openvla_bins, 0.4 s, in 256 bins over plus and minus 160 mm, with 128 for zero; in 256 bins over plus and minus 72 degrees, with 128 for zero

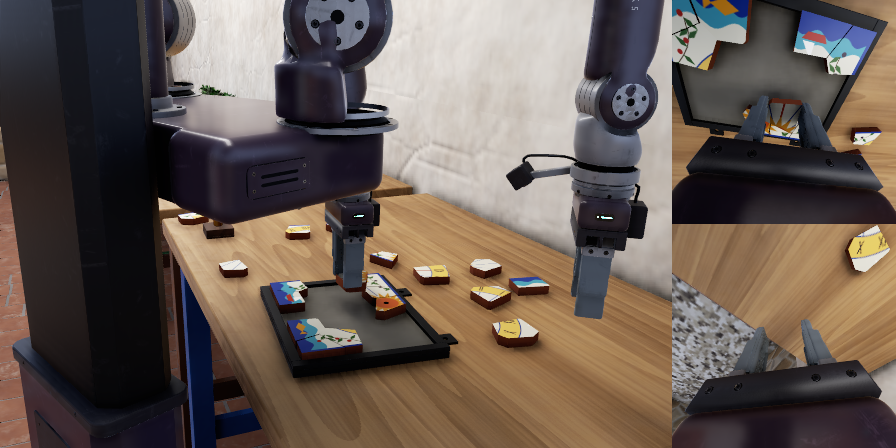R 287 83 727, -2 96 29, 28 -27 92, 48. L 18 77 996, -1 95 30, -29 -29 91, 44. Base. Camera 431, 1 -96 -29

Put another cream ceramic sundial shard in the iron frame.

128 128 128 128 128 128 129 134 139 112 128 127 128 84 128 128 128
